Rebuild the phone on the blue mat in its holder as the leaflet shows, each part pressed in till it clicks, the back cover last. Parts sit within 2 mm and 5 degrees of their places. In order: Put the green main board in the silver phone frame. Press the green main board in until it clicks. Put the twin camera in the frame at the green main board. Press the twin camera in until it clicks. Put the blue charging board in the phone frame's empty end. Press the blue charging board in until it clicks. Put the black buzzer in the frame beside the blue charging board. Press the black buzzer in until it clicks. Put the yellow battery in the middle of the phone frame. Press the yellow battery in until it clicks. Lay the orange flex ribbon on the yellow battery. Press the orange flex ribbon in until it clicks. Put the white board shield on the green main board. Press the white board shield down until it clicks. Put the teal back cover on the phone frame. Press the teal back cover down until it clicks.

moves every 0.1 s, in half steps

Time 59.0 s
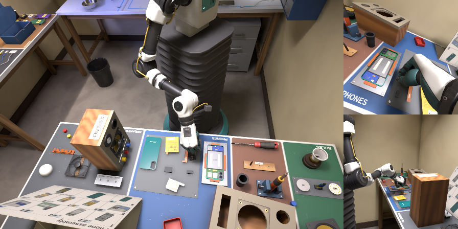C554 R520703350530595492485497401000t515540625i516552626m506544575r490540566l478539559e461659443

Ri501494498r500500497
Rm500500497r500500497l500500497
Rm500500497r500500497
Rm500500497r500501498l500501498
Rr500501498
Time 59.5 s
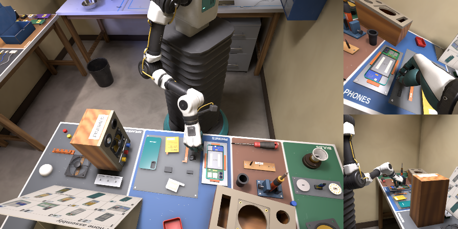C554 R521703350526596493485497401000t515541624i517552626m507544569r490540562l479539556e464660444

R502498500
R497500492496500501500t500501499i500499500m500500501r500500501l500500501
R489504484492502501500t500494500i499507501m500500504l500500502
R481508475489504504500t500490500i499512500m500500505r499501503l500500503
R479508471487504504500t500490500r500500502l500500502
